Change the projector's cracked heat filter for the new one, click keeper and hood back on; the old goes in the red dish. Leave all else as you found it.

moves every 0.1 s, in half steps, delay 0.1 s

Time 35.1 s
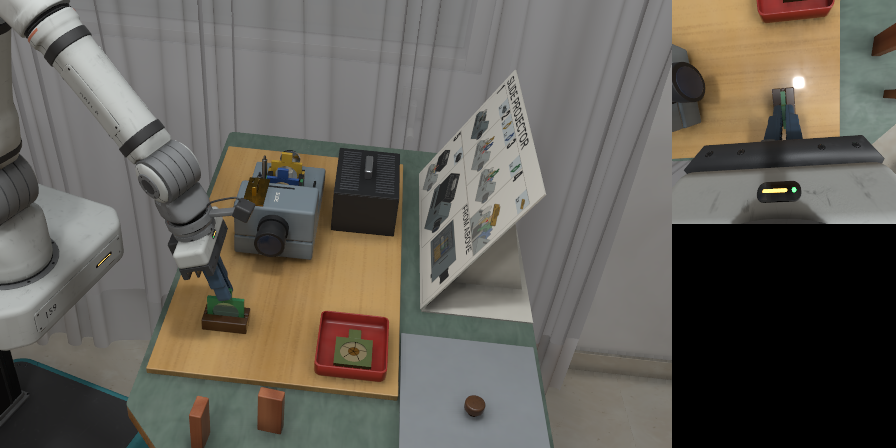C538 R470710463532595497492500400005e385597499

R501428507
R504418518
R517420543
R527430567
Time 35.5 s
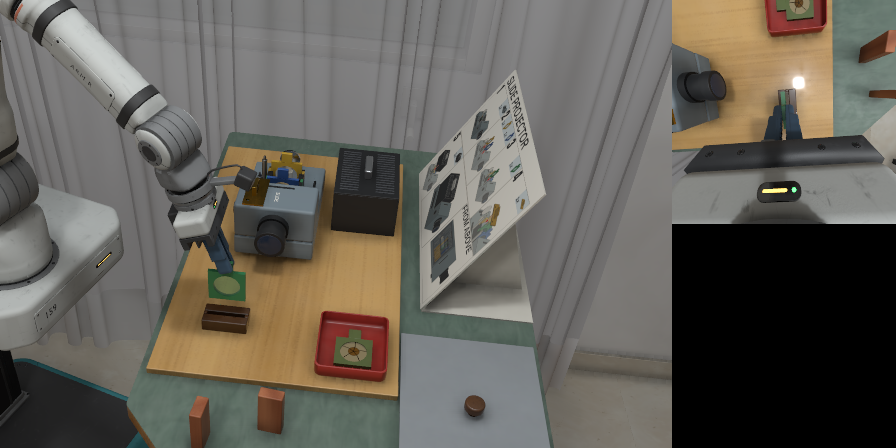C538 R471695465532595497492499400005e379596503

R535440584
R536442588500500500500
R535444589
R533446591
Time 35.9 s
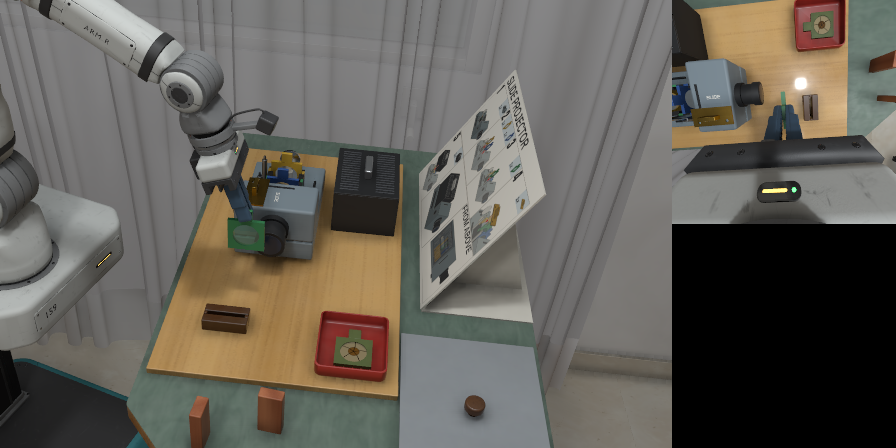C538 R478682482532595496491499400005e374595507

R532454595
R531464599
R528474602
R523482603
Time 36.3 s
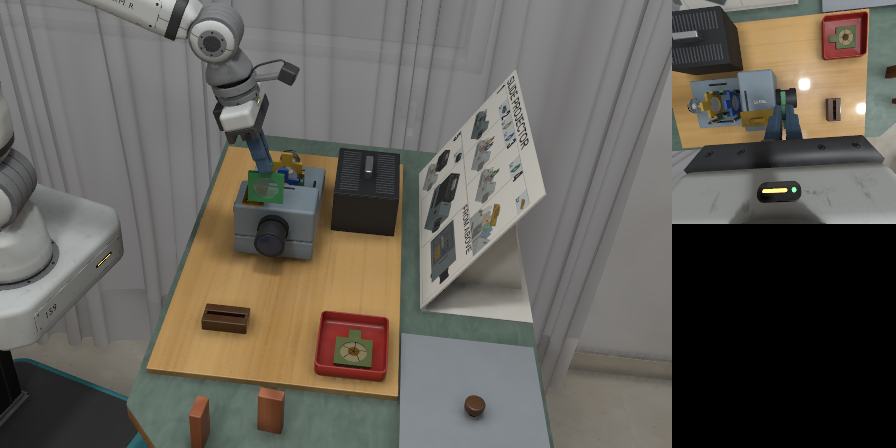C538 R484673502532595496491499400005e374595508

R519492608
R518502609
R516504605500500500500
R512506595
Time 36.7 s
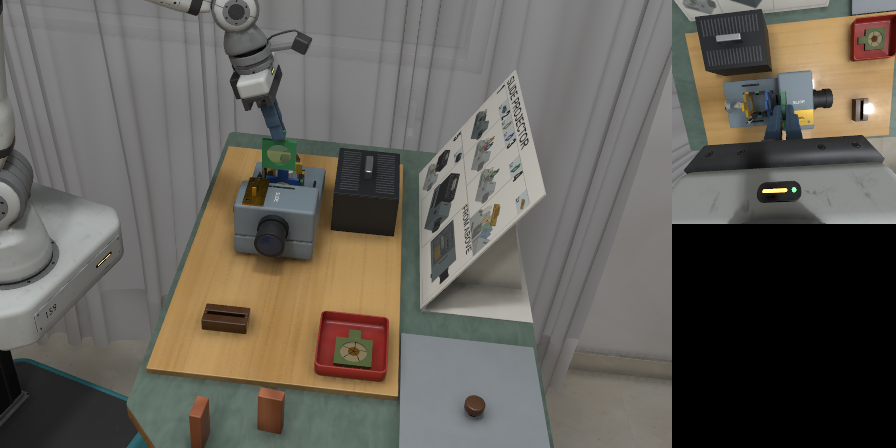C538 R488672524532595496491499400005e378596510

R508512576
R507518555501500499500
R506522528
R501522510
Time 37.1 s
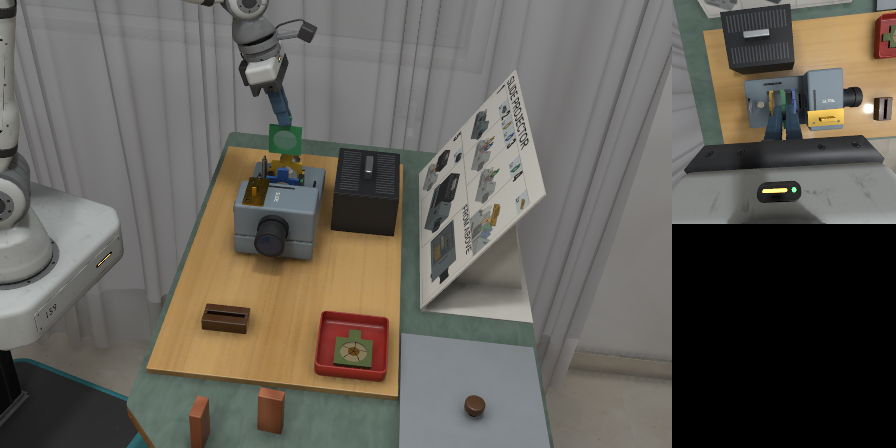C538 R490675539533594496491498400005e383596514

R500514500
R499506499
hold
hold
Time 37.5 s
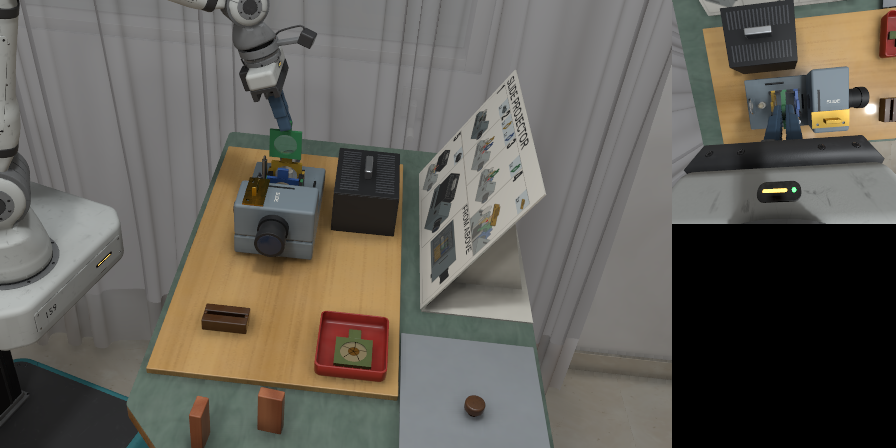C538 R489678539533594496491499400005e384597514

R501522499
R500544497
R501554499
R500548500
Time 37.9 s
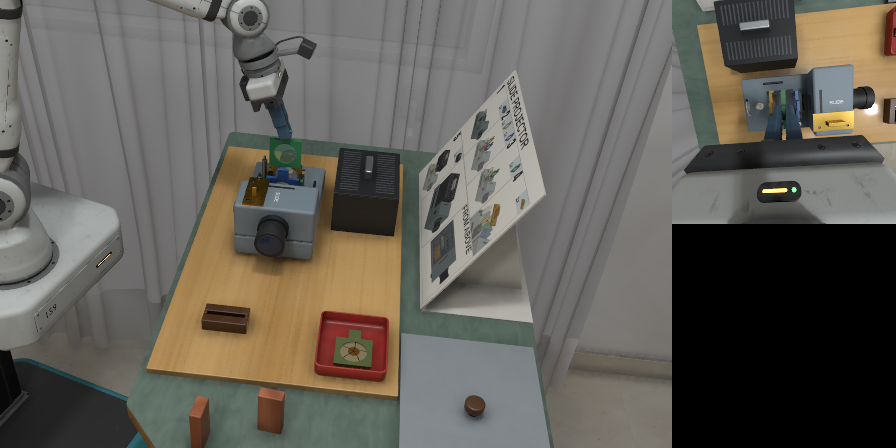C538 R490684539533594496491499400005e386597514

R499536501
R499526501
R499512499
hold
